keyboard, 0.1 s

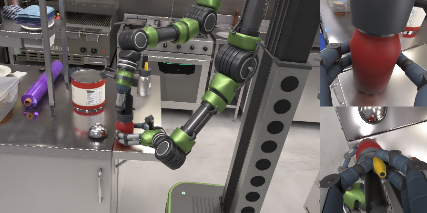R -92 503 900, -9 98 15, 13 -14 98, 0, tips 0 -7 142, 12 12 146, -12 4 144. L -73 596 895, -85 17 49, 50 0 86, 57, tips 0 38 145, 12 -36 146, -12 -36 146. Base. Camera 652, 4 48 88, 100 -9 0

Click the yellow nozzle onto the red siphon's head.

R> a1 r4 s1 L> x15
